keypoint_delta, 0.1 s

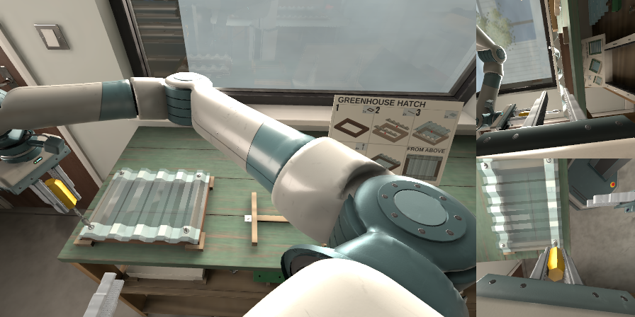R -422 462 319, 0 100 -1, -26 -1 -96, 28. L -293 573 170, 4 -1 100, 0 100 1, 40. Base. Head -45 44. Camera 640, 0 70 72, 100 0 0

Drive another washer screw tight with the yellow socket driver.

R500499498482500475521500530 L500500500500500500500500500 B500500500
